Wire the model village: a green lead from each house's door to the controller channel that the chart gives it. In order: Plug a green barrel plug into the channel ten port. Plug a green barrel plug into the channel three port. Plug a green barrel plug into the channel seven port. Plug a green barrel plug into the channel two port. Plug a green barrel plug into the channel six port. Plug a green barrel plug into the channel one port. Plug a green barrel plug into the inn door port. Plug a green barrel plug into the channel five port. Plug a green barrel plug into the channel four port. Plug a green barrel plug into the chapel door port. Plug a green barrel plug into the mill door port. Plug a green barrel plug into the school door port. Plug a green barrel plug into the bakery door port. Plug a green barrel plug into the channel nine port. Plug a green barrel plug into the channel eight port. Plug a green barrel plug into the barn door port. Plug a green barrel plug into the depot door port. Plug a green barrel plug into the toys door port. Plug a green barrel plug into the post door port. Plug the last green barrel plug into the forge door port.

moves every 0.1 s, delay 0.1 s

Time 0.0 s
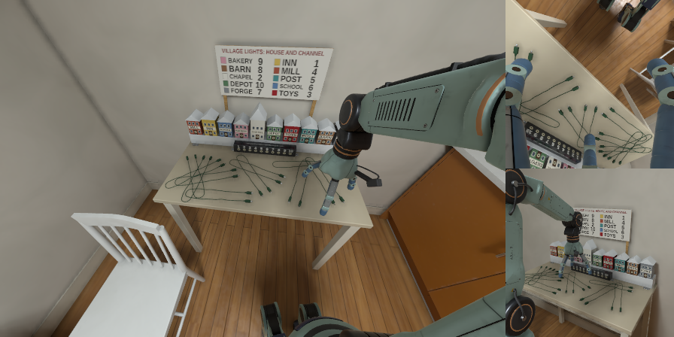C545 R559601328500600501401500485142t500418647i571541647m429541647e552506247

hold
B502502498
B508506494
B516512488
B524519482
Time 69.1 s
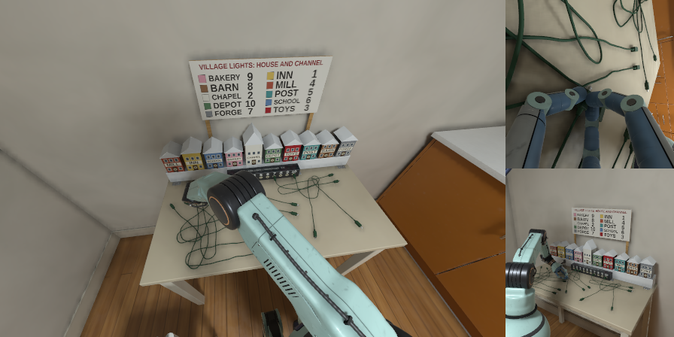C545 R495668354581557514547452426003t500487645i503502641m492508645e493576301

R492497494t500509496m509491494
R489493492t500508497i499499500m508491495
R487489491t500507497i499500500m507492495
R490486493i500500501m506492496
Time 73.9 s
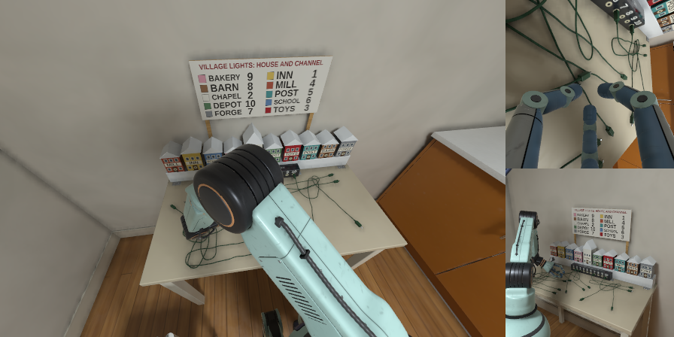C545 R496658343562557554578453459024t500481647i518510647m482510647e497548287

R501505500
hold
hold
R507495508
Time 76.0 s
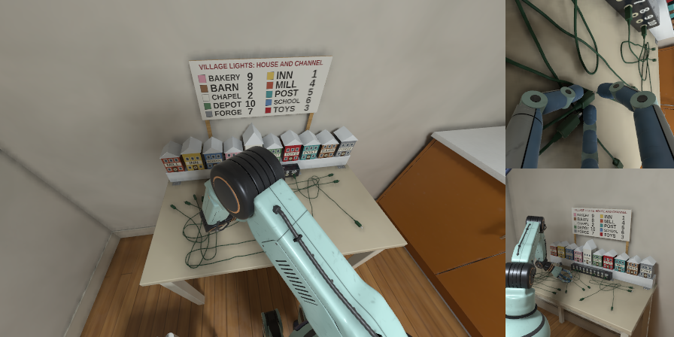C545 R506668353561558554579453461022t500483646i517509647m483510647e500554296

Rt500503501i495497500m504497500
R501502500t500499500i498499499m501499499
Rt500508496i488493493m512492493
Rt500515492i479488487m521487487
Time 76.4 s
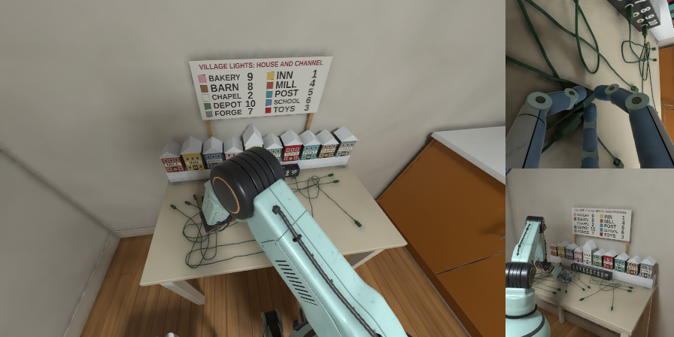C545 R506668353561558554579453461011t500487645i511506645m487508646e500554296

Rt500517491i480488486m522487486
Rt500510495i491495495m512490492
R499500500t500509496i493496496m511491493
R495498498t500508497i495497498m509492495
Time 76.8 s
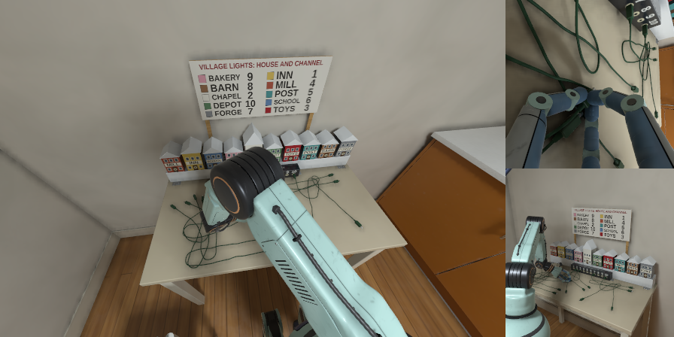C545 R506668353561558554579453461004t500488645i505502642m490509645e500555296

R491496495t500507497i496498498m508492495
R488493493i497499498m507493495
R487489492t500505497i499500499m505494496
R488486494t500504498i501500500m504494497
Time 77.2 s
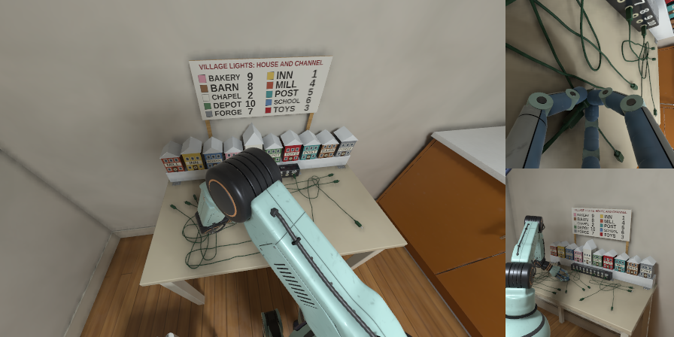C545 R501665350561558554579453461005t500488646i505503643m490509645e498553293

R492486496t500503499i501501501m503495498
R496491498
Rt500504498
hold
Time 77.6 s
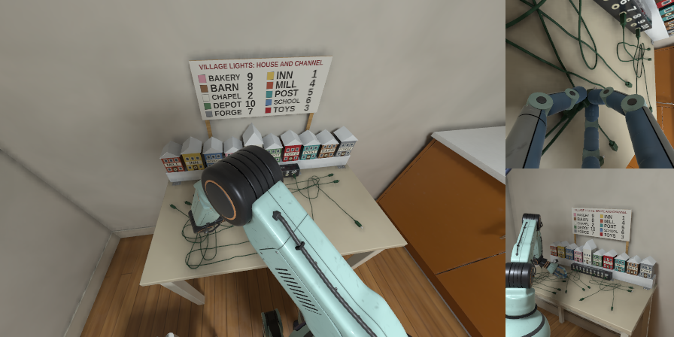C545 R499661349561558554579453461006t500487646i506503644m490509645e498550291

Rt500503498m502495498
R500499500t500504498i499499499m504494497
R501492500501500500500t500509496i493495495m510491494
R503485502502498501500t500515492i487492490m517488488
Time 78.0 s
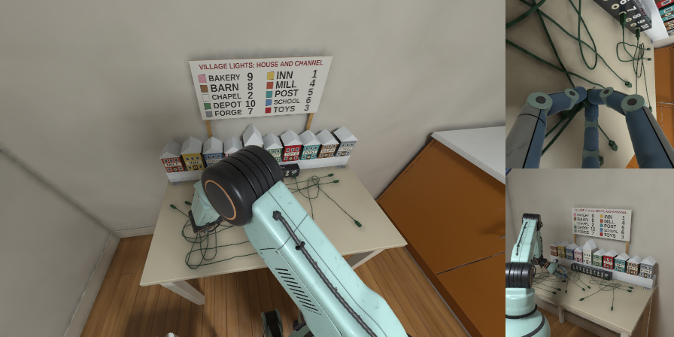C545 R499660349561557554579453461005t500487646i505503643m490509645e499549291

R508481505504491499500
R513480508505483496500t500515492m517487488
R518482512505477495500i489494492
R523486517505473495500
